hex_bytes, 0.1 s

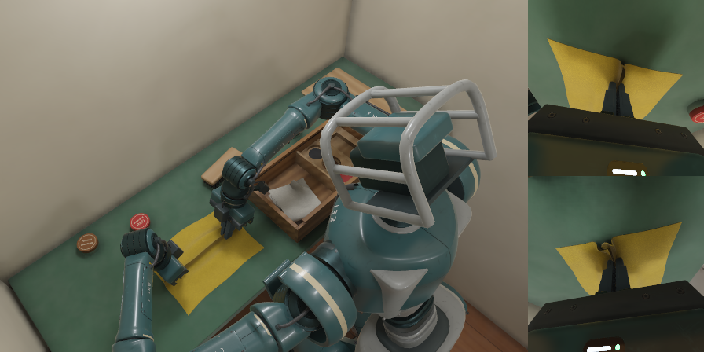R -113 997 575, -21 96 -19, 70 1 -71, 3. L -224 997 469, 19 96 18, -70 0 72, 3. Base. Camera 1013, -1 80 60, 100 2 0

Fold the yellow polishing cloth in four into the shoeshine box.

7C480273B80480B80EF4A7CD7FC733800800800FFF800800800
